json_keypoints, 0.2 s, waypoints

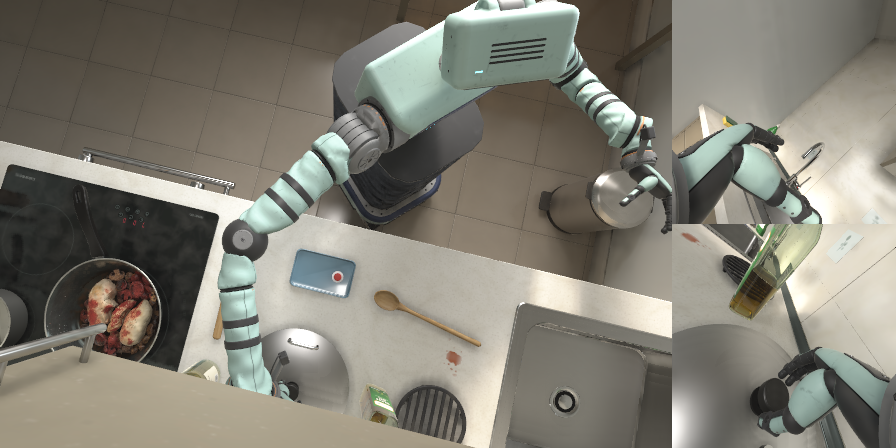R 477 -657 61, -1 -1 -100, 100 6 -1, 47, tips 13 9 104, 18 69 106, 3 69 105. L 510 209 216, 43 -89 16, -89 -44 -7, 81, tips 13 10 103, 18 -89 104, 3 -89 105. Base. Camera 263 -399 1046, -8 5 -100, 51 86 0
{"right": {"points": [477.9, -655.4, 180.7, 443.2, -659.1, 61.1, 510.2, -654.9, 60.4], "thumb": [12.5, 9.3, 104.4], "index": [18.3, 68.8, 105.5], "middle": [2.9, 69.2, 105.4]}, "left": {"points": [458.5, 316.0, 196.3, 465.0, 187.0, 212.5, 554.9, 231.7, 219.7], "thumb": [12.7, 10.3, 103.3], "index": [17.8, -89.0, 104.3], "middle": [3.4, -89.5, 105.3]}, "base": [0.0, 0.0, 0.000]}

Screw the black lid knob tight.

{"right": {"points": [477.3, -654.8, 179.0, 446.2, -668.9, 59.2, 507.8, -642.2, 58.9], "thumb": [12.4, 9.6, 104.3], "index": [18.3, 69.0, 105.5]}, "left": {"points": [459.4, 315.3, 195.9, 465.9, 186.4, 212.2, 555.7, 231.1, 219.4]}, "base": [-0.1, 0.0, 0.000]}
